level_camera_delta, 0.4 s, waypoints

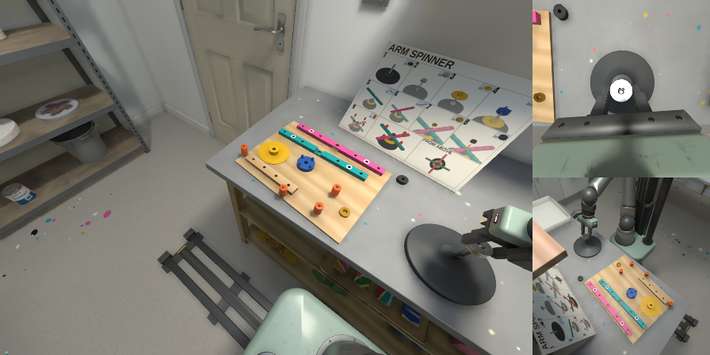R 422 383 135, 16 96 23, 83 0 -56, 39. Base. Camera 492, 0 78 62, 100 0 0

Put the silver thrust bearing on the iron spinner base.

R500513500500500500490 B500500500
